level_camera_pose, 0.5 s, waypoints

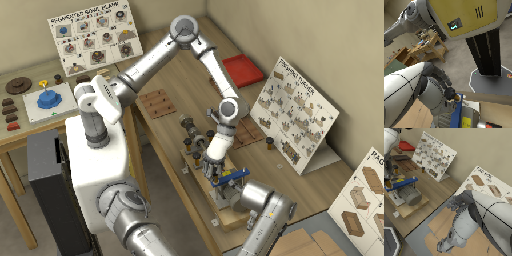R 104 1245 969, -24 97 6, 75 14 65, 89, tips 10 -2 134, 25 104 136, 6 104 135, -12 104 131. L -31 1281 1205, 0 100 2, 51 -1 86, 41, tips 14 -22 134, 25 -79 135, 7 -80 135, -11 -43 71. Base. Camera 1492, -6 66 74, 100 9 0
R526811492476597506575514565089t500500500i500500500m500500500r500500500 L492820551500600502551499586041t500500500i500500500m500500500r500500500 B500500500

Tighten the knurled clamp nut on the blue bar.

Rt500499500m500501499 L492820551500600500517500598030t500495500i500507500m500507500
